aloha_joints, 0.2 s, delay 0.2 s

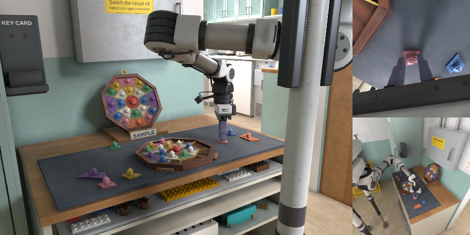R joints -66 98 109 123 94 69 -128, 632 52 34, 0 0 -100, 95 -32 0, 25. Torso joints 647. Base. Camera -309 513 365, 93 -29 -24, -30 -95 -3
[-1.152, 1.712, 1.910, 2.150, 1.638, 1.206, -2.226, 0.23, 0.647, 0.000, 0.000, 0.000]

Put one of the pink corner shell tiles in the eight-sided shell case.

[-1.152, 1.712, 1.911, 2.151, 1.639, 1.205, -2.228, 0.00, 0.647, 0.000, 0.000, 0.000]
